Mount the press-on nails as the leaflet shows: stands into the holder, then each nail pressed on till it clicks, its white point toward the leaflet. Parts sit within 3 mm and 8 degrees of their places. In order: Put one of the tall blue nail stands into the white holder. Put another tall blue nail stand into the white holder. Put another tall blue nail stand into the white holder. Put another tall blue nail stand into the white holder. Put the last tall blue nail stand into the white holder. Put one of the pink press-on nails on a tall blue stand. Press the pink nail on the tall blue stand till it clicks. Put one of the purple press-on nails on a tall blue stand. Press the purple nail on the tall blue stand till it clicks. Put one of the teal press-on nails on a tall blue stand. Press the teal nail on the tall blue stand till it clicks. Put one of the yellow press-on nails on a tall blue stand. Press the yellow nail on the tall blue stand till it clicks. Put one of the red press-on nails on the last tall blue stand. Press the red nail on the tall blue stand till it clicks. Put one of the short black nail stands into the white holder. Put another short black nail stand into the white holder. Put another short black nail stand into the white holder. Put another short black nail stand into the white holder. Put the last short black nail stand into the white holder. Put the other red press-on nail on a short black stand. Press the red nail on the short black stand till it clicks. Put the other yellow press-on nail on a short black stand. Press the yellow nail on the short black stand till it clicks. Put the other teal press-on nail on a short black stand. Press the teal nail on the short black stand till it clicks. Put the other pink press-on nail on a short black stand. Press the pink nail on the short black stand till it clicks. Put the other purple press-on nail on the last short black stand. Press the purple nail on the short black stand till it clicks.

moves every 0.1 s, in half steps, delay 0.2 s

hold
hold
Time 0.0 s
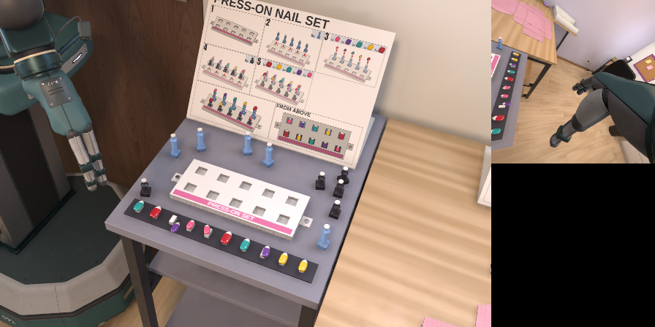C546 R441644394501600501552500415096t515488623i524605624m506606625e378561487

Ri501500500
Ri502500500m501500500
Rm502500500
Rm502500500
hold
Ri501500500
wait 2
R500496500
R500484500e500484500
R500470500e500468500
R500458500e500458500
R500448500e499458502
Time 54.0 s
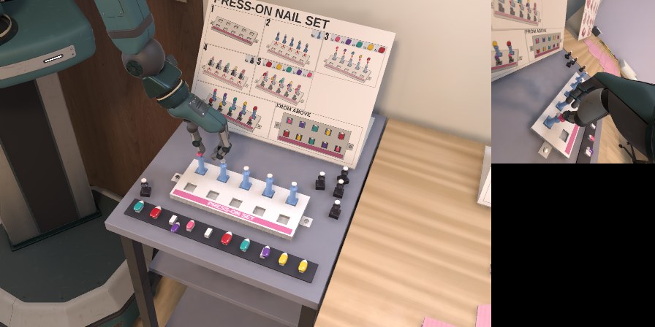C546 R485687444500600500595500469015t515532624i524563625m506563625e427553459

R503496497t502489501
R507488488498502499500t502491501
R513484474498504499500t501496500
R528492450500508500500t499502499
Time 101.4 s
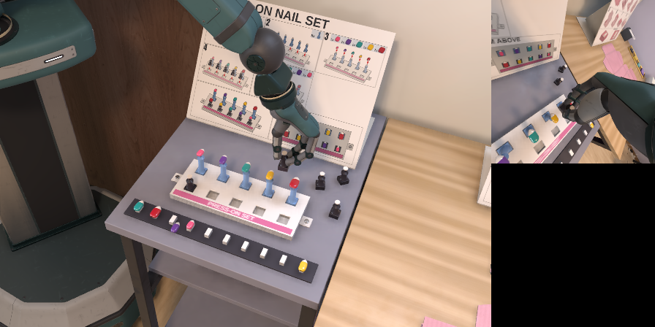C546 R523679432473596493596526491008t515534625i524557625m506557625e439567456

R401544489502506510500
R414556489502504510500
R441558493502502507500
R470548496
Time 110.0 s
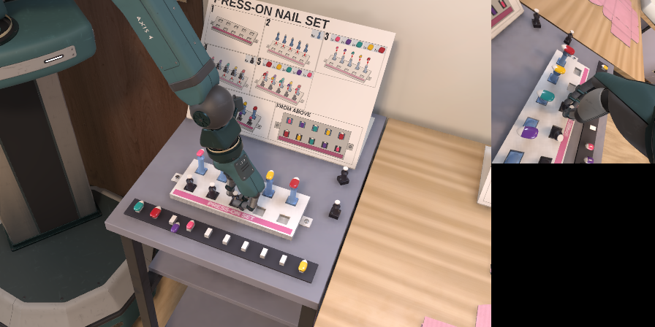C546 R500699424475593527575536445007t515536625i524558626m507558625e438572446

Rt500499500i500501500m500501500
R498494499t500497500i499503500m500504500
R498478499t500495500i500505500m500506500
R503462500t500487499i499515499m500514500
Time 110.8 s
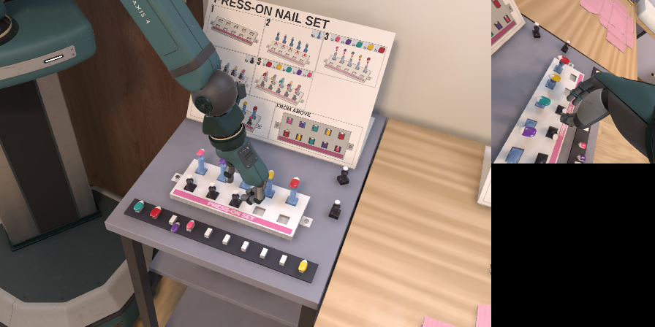C546 R503690423475593525577535446032t515524625i524571626m507571625e436567448

R599484495492486491500i500499500
R601496497492484491500
R601504497492486491500
R599512495493488489500
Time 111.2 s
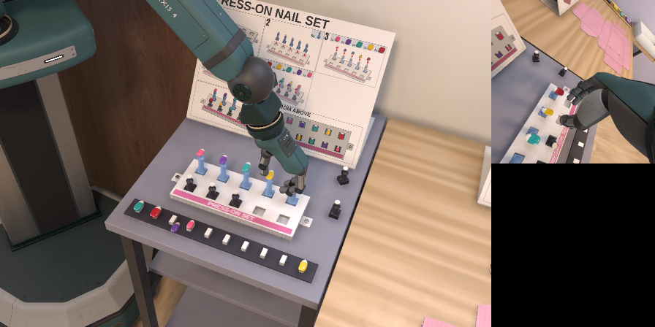C546 R522684422478596519583529453033t515523624i524571625m507571625e440572449

R595524497493488489500
R588532497493488489500
R565534496493492492500
R540534499497496495500
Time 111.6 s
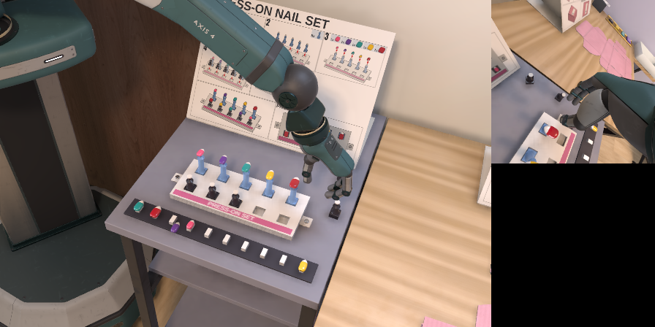C546 R543687421482598512589521460033t515523624i524570625m507571625e449589450

R517524501498498496500
R506512499
hold
R500502500
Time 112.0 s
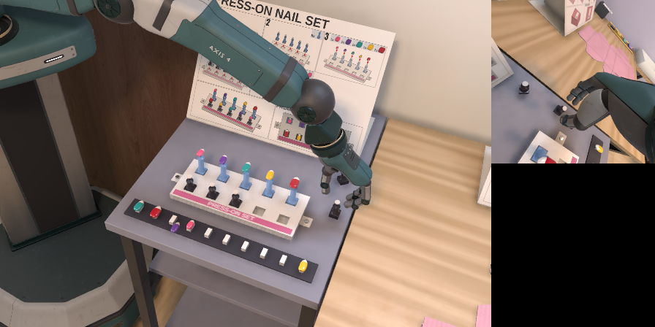C546 R550693420485598510591518463033t515523624i524570625m507571625e453604450

hold
hold
R500516500t500505500i500495500m500495500
R503532500
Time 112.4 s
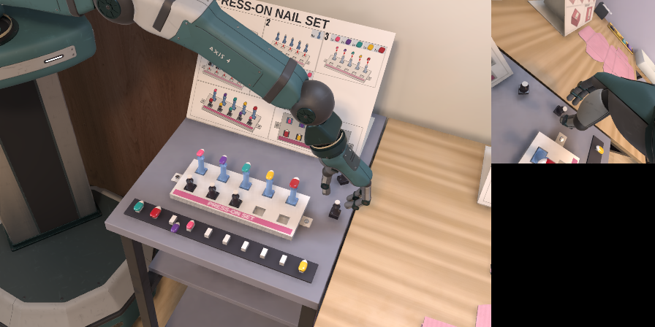C546 R551693420485598510591517462033t515523624i524570625m507571625e453605450

R503534500i500495500m500494500
R502524501t500504500i500495500m500494500
R500514500t500504500i500495500m500494500
R500510500t500504500i500495500m500494500
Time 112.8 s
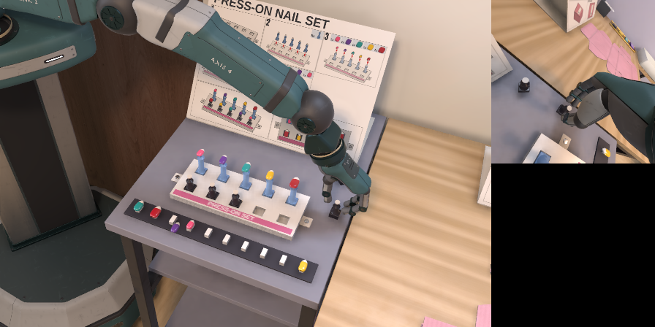C546 R551699420485598510591518462022t515527624i524565625m507565626e453610450

Rt500504500i500494500m500494500
Rt500504500i500494500m500494500
Rt500504500i500494500m500494500
Rt500499500i500494500m500499500
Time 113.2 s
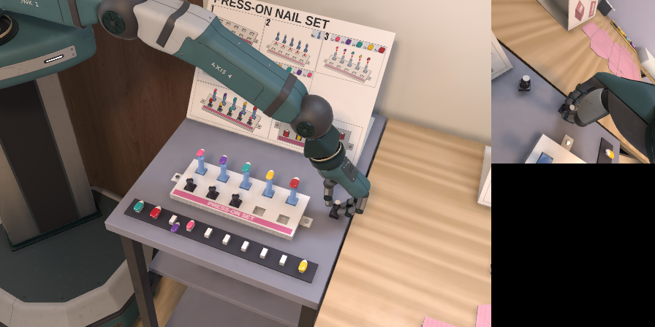C546 R551701420485598510591518462011t515532624i524558626m507558626e453612450

Rt500503499i499498499m500498499
R497496500
R494478501t501506499i499499499m500497499
R488454498500500503500
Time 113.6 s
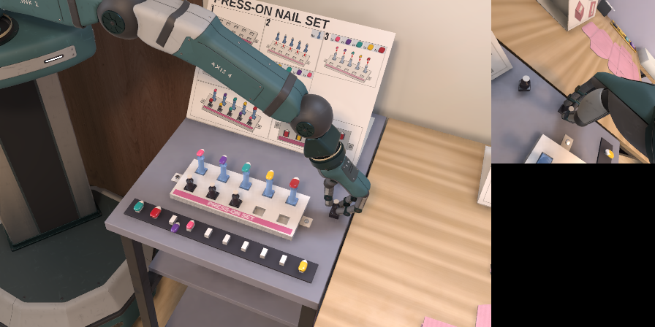C546 R551701420485598510591518462008t515531625i524555626m507555626e453612450

R466434498501498506500
R440424498501498508500
R422432498501498511500
R410448497501498514500
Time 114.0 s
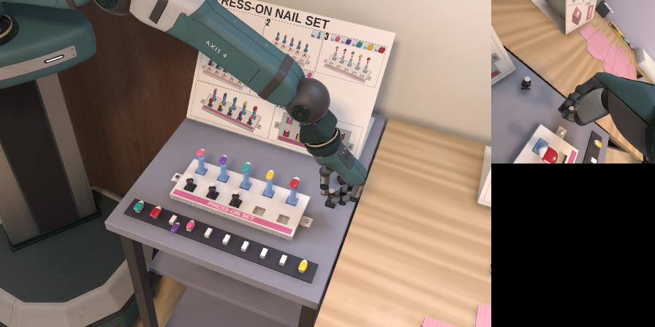C546 R546690420483598509591520463008t515532625i524555626m507555626e452600449

R403470496502498517500
R401494495503498518500
R413530496503498515500
R428560496503498513500
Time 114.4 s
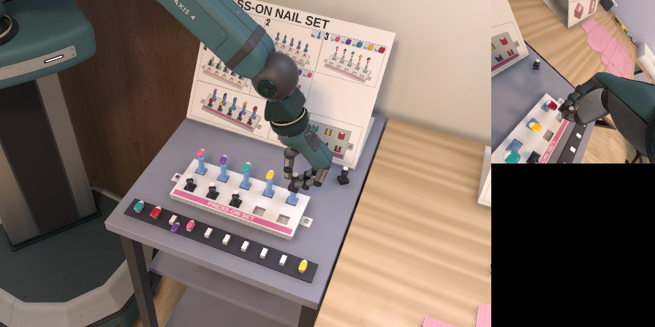C546 R526681420474596510589528465008t516532625i524555626m507555626e443578449

R456566497
R481554498502500504500
R494534498
R498514499
